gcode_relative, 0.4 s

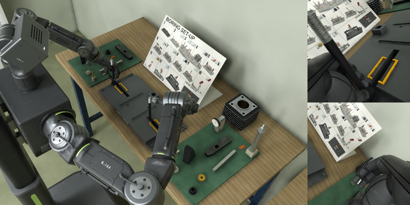R 469 -300 260, 0 0 -100, 94 34 0, 26, tips 13 20 105, 20 59 105, 5 59 105, -9 33 55, -18 33 50. L 468 211 46, -6 -31 -95, -87 49 -10, 3, tips 13 -31 104, 20 -45 105, 5 -48 105, -8 -35 47, -18 -35 42. Base. Camera -51 -797 1162, 40 52 -76, 79 -61 0

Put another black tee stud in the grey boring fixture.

T1 G91 G1 X0.0 Y0.0 Z0.0 A0.0 B0.0 C0.0 S26.7
T2 G91 G1 X0.3 Y-9.7 Z-0.3 A0.0 B0.0 C0.0 S0.0
